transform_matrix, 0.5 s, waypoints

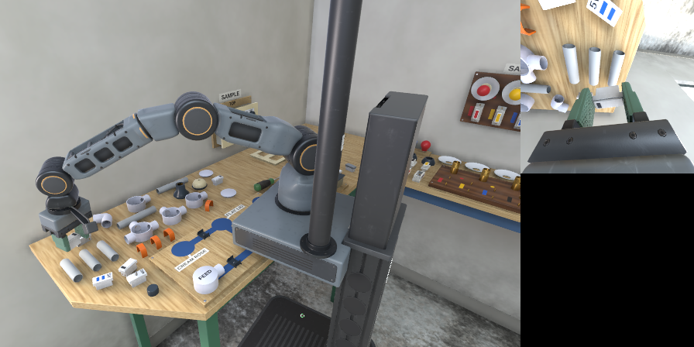R 497 453 116, 14 2 -99, -15 99 0, 45. Base. Camera -232 736 626, 45 -76 -46, -86 -51 0
matrix: -0.978 -0.153 0.141 0.497 -0.152 0.988 0.019 0.453 -0.142 -0.003 -0.990 0.116; gripper: 0.045
base: 0.000 0.000 0.000

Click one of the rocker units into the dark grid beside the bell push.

matrix: -0.978 -0.153 0.141 0.496 -0.152 0.988 0.020 0.453 -0.143 -0.002 -0.990 0.115; gripper: 0.032
base: -0.127 -0.011 0.182
